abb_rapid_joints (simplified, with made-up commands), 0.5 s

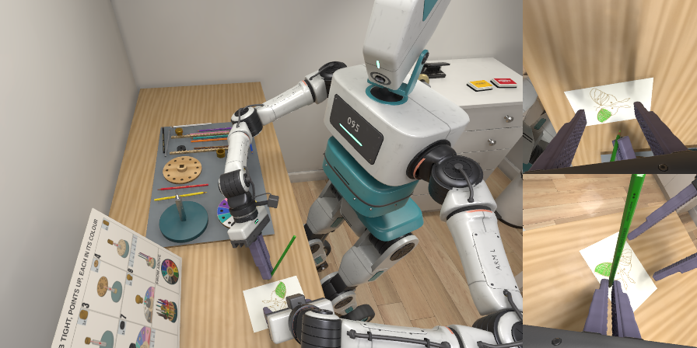R joints 69 7 -74 78 -91 68 108, 448 155 889, -12 58 -81, 72 61 33, 7. L joints 68 65 -71 95 109 -79 109, 448 256 892, -6 -50 -87, 99 -12 0, 76. Torso joints 343. Base. Camera 622 487 1640, -29 -64 -71, -92 39 2
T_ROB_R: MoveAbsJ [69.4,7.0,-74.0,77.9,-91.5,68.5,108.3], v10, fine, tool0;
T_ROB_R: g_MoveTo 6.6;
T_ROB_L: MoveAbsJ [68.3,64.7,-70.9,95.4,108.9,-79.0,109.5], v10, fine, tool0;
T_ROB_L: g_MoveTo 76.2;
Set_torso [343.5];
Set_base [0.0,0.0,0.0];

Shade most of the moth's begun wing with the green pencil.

T_ROB_R: MoveAbsJ [73.3,9.7,-78.4,86.0,-103.1,65.2,104.1], v80, fine, tool0;
T_ROB_R: g_MoveTo 0.0;
T_ROB_L: MoveAbsJ [68.3,64.6,-70.9,95.5,109.0,-79.1,109.6], v10, fine, tool0;
